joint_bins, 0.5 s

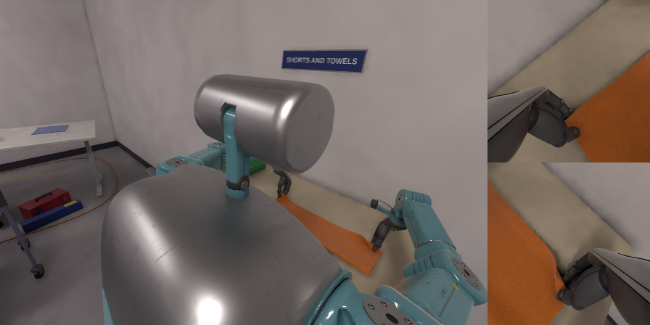R joints 80 12 -60 48 63 -80 18, 627 -113 851, -43 4 -90, 88 26 -41, 12, tips 15 34 124, 21 61 126, 4 61 125. L joints 88 39 -84 55 86 -70 21, 616 309 850, -42 -16 -89, -90 -1 43, 9, tips 15 -35 124, 21 -59 125, 4 -60 125. Torso joints 254. Base. Camera -110 -242 1438, 60 68 -42, 76 -65 2

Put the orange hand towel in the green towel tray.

121 148 118 171 120 143 157 71 129 124 128 128 133 128 128 133 128 129 140 120 153 118 148 141 70 127 133 128 128 122 128 128 122 128 129 128 128 128
